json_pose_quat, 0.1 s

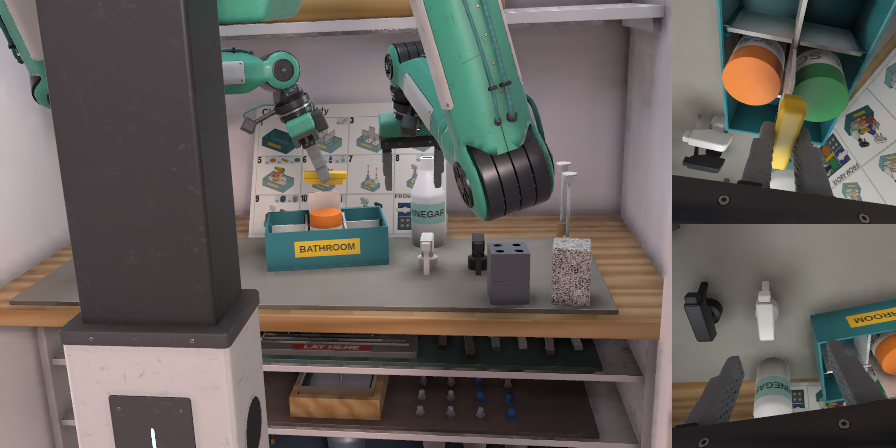R 453 -230 982, 26 4 -97, -17 99 -1, 72. L 567 -55 972, 7 -36 -93, 98 19 0, 17. Base. Camera -858 -316 1287, 95 16 -28, 15 -99 -5
{"right": {"position": [0.453, -0.230, 0.982], "rotation": [0.131, -0.086, 0.988, 0.008], "gripper": 0.072}, "left": {"position": [0.567, -0.055, 0.972], "rotation": [0.143, 0.624, 0.759, -0.118], "gripper": 0.017}, "base": [0.000, 0.000, 0.000]}

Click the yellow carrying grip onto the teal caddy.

{"right": {"position": [0.454, -0.230, 0.982]}, "left": {"position": [0.567, -0.058, 0.964], "rotation": [0.123, 0.628, 0.762, -0.099], "gripper": 0.000}}
